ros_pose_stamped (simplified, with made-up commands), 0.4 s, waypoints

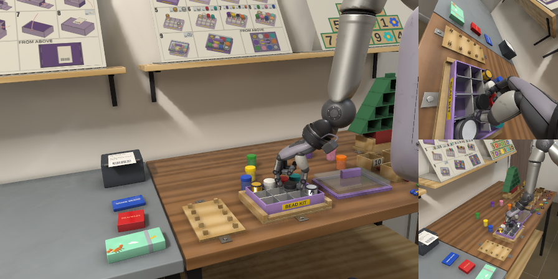R 424 -82 50, 2 1 -100, 86 50 3, 22, tips 12 15 104, 13 63 106, 5 37 62, -8 34 55. Base. Camera -98 452 367, 83 -50 -26, -53 -84 -7
pose: {position: {x: 0.4237, y: -0.0824, z: 0.0499}, orientation: {x: 0.499, y: 0.867, z: 0.010, w: 0.008}}
gripper: {position: 0.0219}
thumb: {thumb_x: 0.0121, thumb_y: 0.0155, thumb_z: 0.1044}
index: {index_x: 0.0126, index_y: 0.0630, index_z: 0.1055}
middle: {middle_x: 0.0050, middle_y: 0.0369, middle_z: 0.0620}
ring: {ring_x: -0.0080, ring_y: 0.0341, ring_z: 0.0548}
base: {forward: 0.0000, left: 0.0000, turn_left: 0.000}

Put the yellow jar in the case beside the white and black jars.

pose: {position: {x: 0.4284, y: -0.0830, z: 0.0700}, orientation: {x: 0.491, y: 0.871, z: 0.010, w: 0.008}}
gripper: {position: 0.0238}
thumb: {thumb_x: 0.0121, thumb_y: 0.0135, thumb_z: 0.1044}
index: {index_x: 0.0126, index_y: 0.0650, index_z: 0.1055}
middle: {middle_x: 0.0047, middle_y: 0.0371, middle_z: 0.0624}
ring: {ring_x: -0.0080, ring_y: 0.0341, ring_z: 0.0550}
